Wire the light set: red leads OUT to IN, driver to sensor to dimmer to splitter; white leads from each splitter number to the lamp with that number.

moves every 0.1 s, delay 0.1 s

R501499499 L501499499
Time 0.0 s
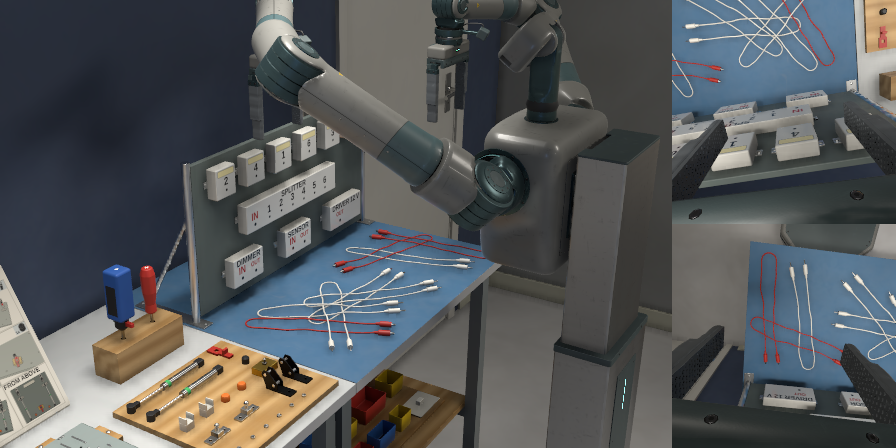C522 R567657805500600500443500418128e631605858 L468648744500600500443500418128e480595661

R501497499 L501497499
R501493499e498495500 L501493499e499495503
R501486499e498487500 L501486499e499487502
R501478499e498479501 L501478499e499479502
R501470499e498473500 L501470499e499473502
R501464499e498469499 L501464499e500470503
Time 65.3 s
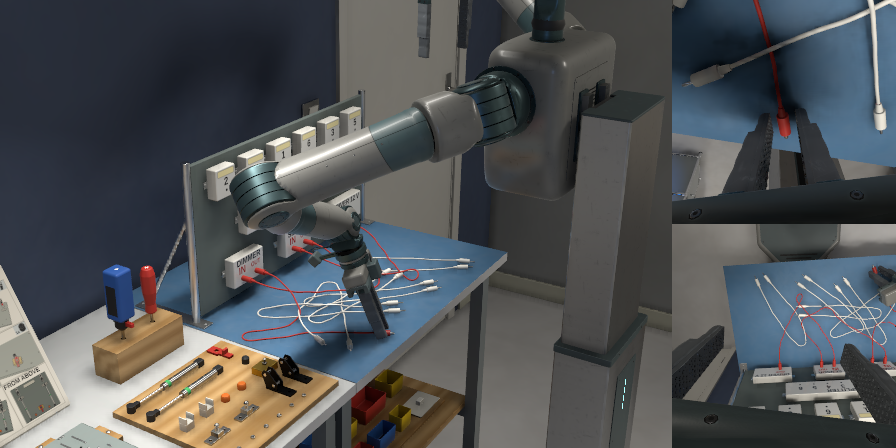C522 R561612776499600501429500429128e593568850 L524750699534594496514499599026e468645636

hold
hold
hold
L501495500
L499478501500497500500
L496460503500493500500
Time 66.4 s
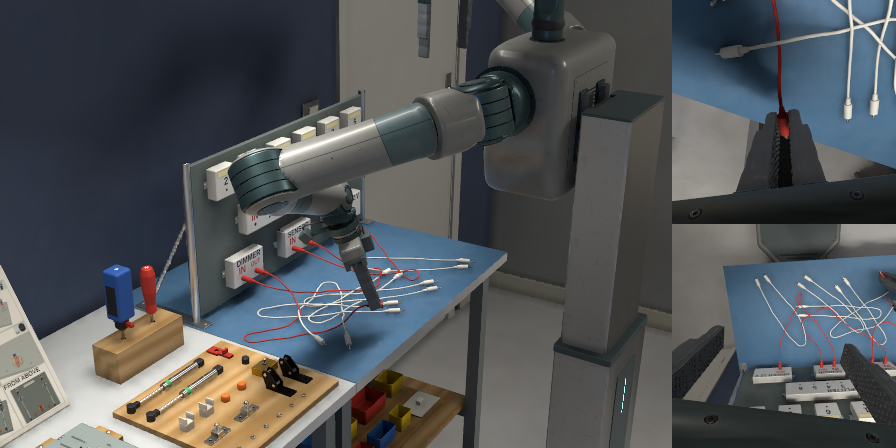C522 R561612776499600501429500429128e593568850 L519732701534594504490500600011e469634626

L472478515500458500500
L472480517500458500500
L473480518500458501500
L474479520499458501500
L475478521499458501500
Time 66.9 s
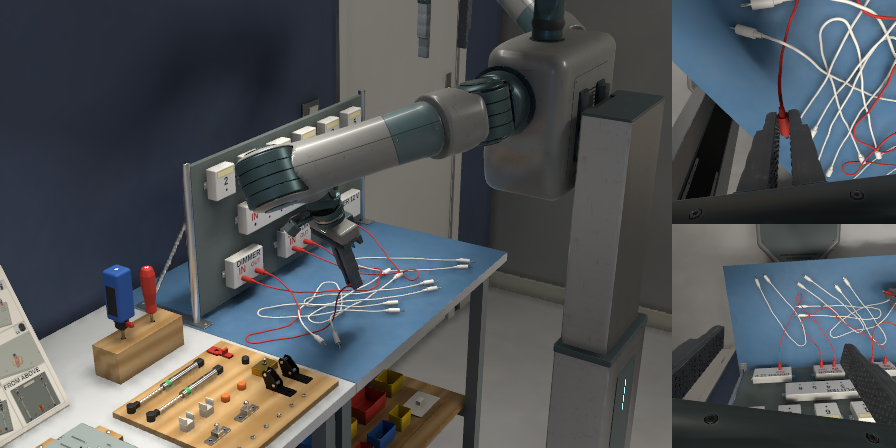C522 R561612776499600501429500429128e593568850 L508723707528594521439500580011e474629615

L475477523498458502500
L476476524498458502500e494496511
L477475525497458502500e490496518
L478474525497458501500e488496523
L479473524498458501500e488497525
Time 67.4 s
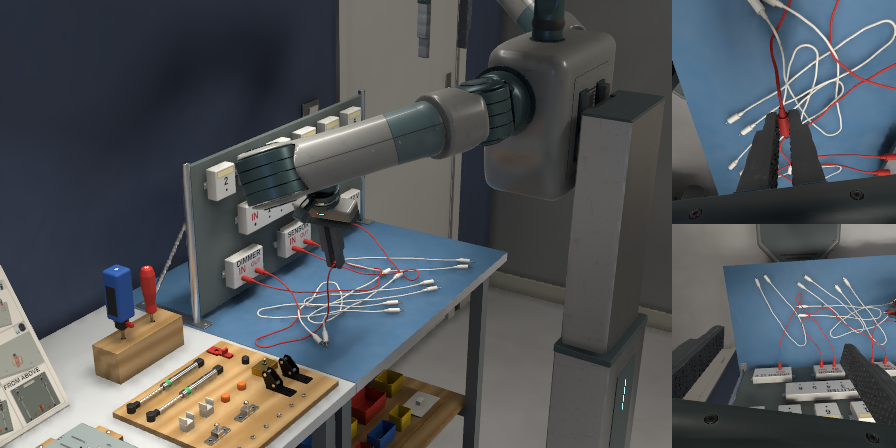C522 R561612776499600501429500429128e593568850 L498715716511595530406500535011e473628616

L481473523498457500500e487497527
L482474520499457500500e487495527
L483474517500457500500
L485474515501458501500
L486475513502458501500
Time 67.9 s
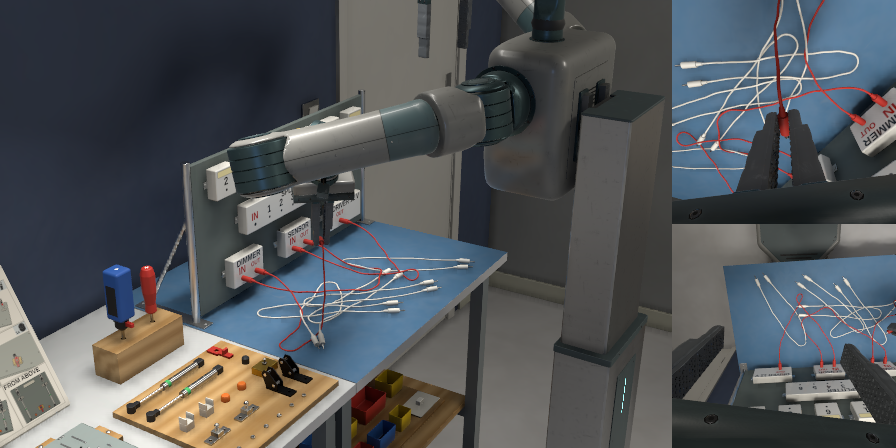C522 R561612776499600501429500429128e593568850 L490705724494596528402500480011e469626625

L486476511503458502500
L482479512503458502500
L472486518503460503500
L461496526502464503500e489502539
L451510533502475502500
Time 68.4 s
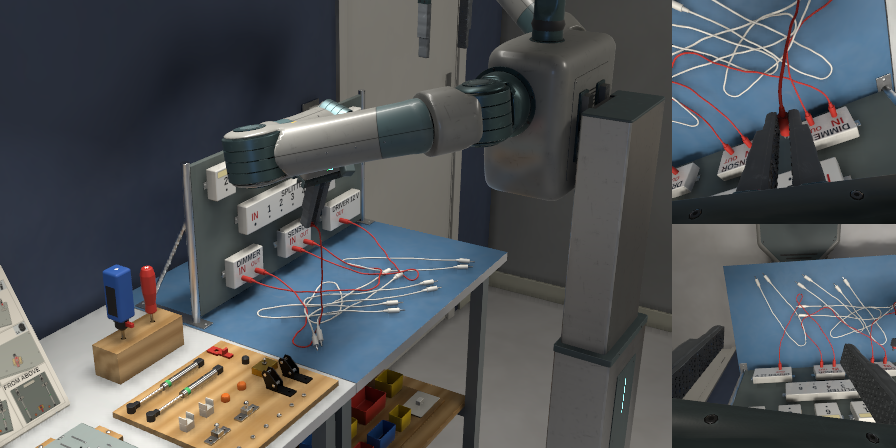C522 R561612776499600501429500429128e593568850 L483697729477595523428500431011e465626636

L446521537501485502500
L449526534
L457524528
L472516518
L485508509
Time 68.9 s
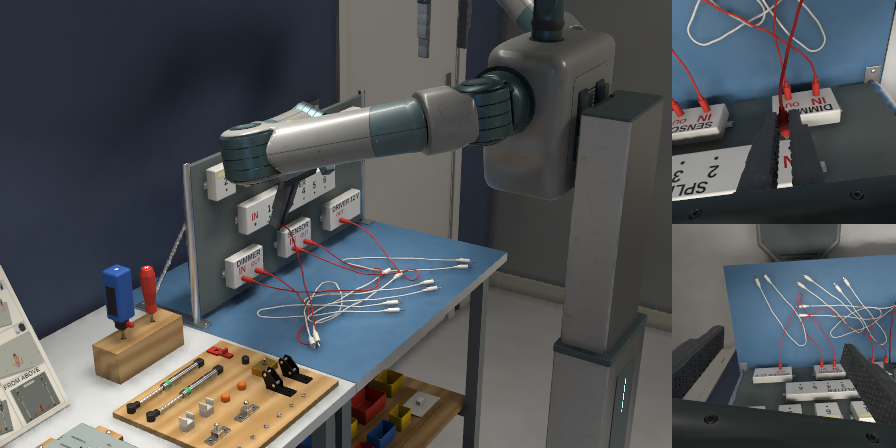C522 R561612776499600501429500429128e593567850 L464703742471594518445499416011e462630648

L495503503
hold
hold
hold
hold
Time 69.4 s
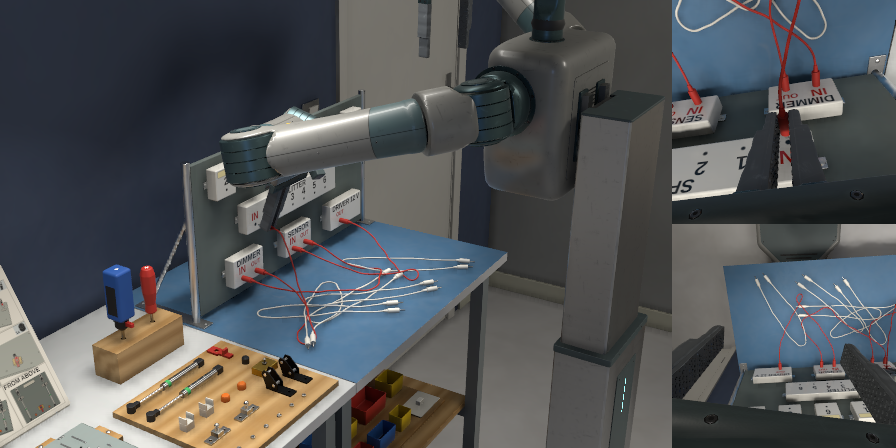C522 R561612776499600501429500429128e593567850 L460706744470594519445499416011e462631649

hold
hold
L499498501
L496498503
L493498505
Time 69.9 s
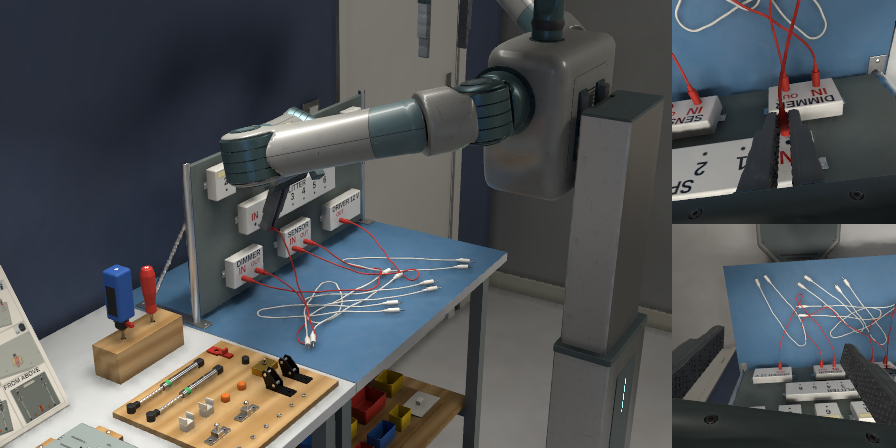C522 R561612776499600501429500429128e593567850 L460706744471594519445499416011e462631649

L491499507
L491498507e498495507
L490498508e498495506
L488497509e499498508
L487497510e499499507
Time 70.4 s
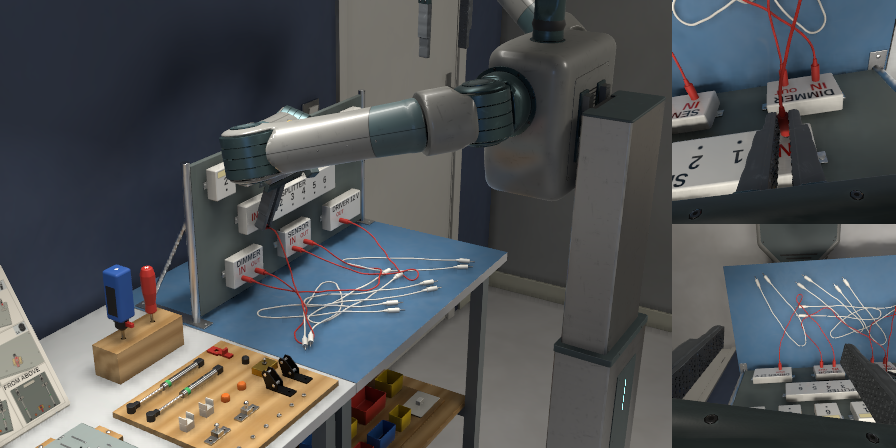C522 R561612775499600501429500429128e593568850 L457706746472594518445499416011e462630651

L487497510
L490497508502500502500
L495498504
L498498502
L499498502
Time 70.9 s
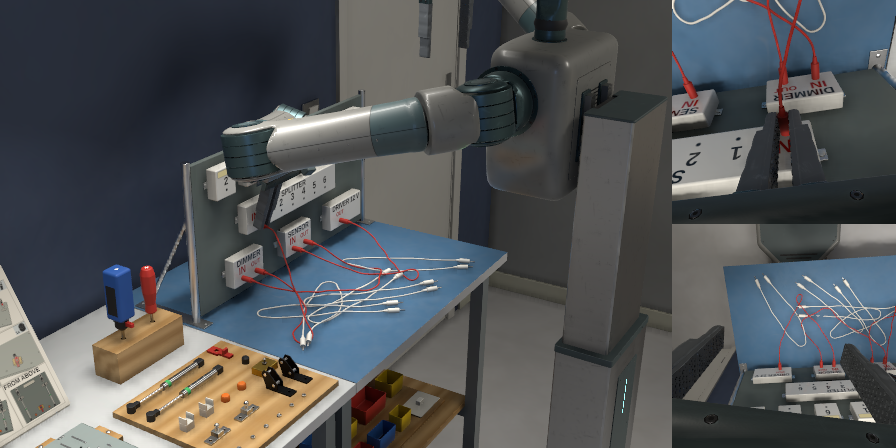C522 R561612775499600501429500429128e593568850 L456706747473595517445499416011e462630653

hold
L499498502
hold
hold
hold
